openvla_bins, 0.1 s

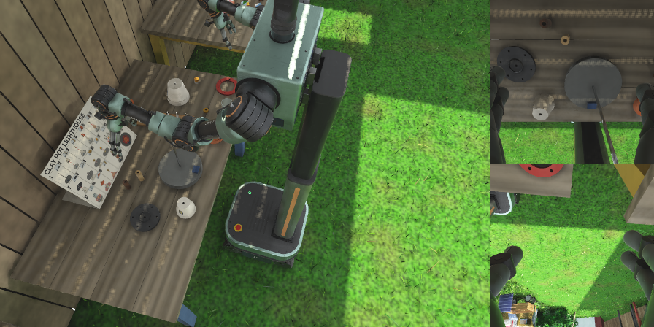R -72 -631 1705, 43 49 76, 9 -86 50, 102, tips 0 -60 145, 12 59 147, -12 59 147. L -478 -103 1349, -1 50 86, 29 -82 49, 126, tips 0 75 145, 12 -74 147, -12 -74 147. Base. Camera 1444, 0 -50 -87

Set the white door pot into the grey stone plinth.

127 128 128 128 128 128 206 128 128 128 128 128 128 128 128 128 127 129 129 128 128 128 255 128 128 128 128 128 128 128 128 128 145 139 136
